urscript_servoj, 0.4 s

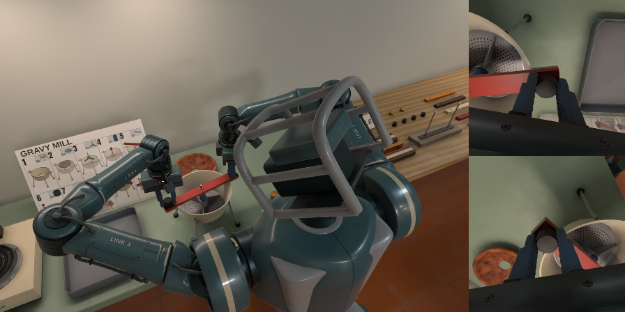R joints 115 9 -108 87 -64 79 6, 443 18 183, 0 0 -100, -91 42 0, 26. L joints 122 57 -114 115 -73 87 45, 402 249 183, -1 1 -100, 16 99 0, 26. Torso joints 400. Base. Camera -297 296 925, 71 -28 -65, -39 -92 -4
servoj([2.0133, 0.1513, -1.8882, 1.5169, -1.1146, 1.3710, 0.1083]) # right
rq_move(195) # right
servoj([2.1259, 0.9880, -1.9884, 2.0006, -1.2740, 1.5138, 0.7817]) # left
rq_move(195) # left
set_torso([0.400])
set_base([0.000, 0.000, 0.0000])

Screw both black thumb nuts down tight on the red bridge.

servoj([2.0992, 0.1108, -2.0054, 1.5100, -1.0008, 1.2877, 0.8903]) # right
rq_move(209) # right
servoj([2.0729, 0.9939, -1.9267, 1.9924, -1.2927, 1.5367, -0.1469]) # left
rq_move(209) # left
